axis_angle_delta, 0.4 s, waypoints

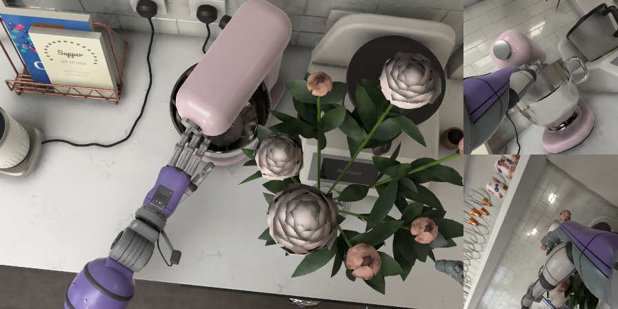R 315 -167 1480, 29 95 11, 95 -30 4, 96, tips 15 -12 123, 21 106 124, 4 106 125, -13 107 122. L 558 200 1047, 62 -25 -74, -69 27 -67, 30, tips 56 -104 74, 27 -143 97, 5 -153 102, -17 -145 97. Camera 321 87 2154, 24 3 -97, 10 -99 0

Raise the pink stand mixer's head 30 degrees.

right position: 0.0 0.0 0.0; rotation: 0.29 -0.32 0.90 0.1
left position: 1.1 -0.3 3.7; rotation: 0.35 -0.78 -0.52 1.1; thumb: 0.1 0.0 0.0; index: 0.0 0.1 0.1; ring: 0.0 0.0 0.0
